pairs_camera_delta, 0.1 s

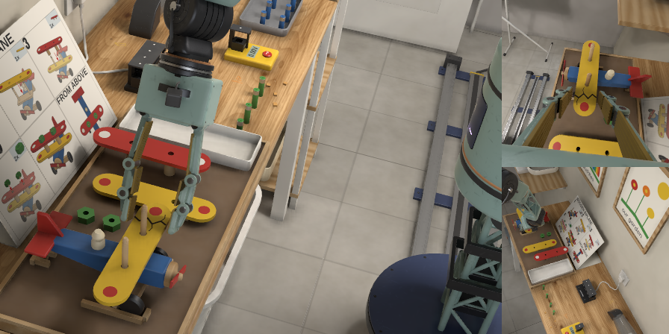R -164 76 1397, -24 96 14, -96 -26 14, 69. Camera 1076, 12 -77 -63

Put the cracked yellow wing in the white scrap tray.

position x=-1 y=+0 z=+1 rotation rx=+0.1 ry=+0.0 rz=+0.0 grip=-25
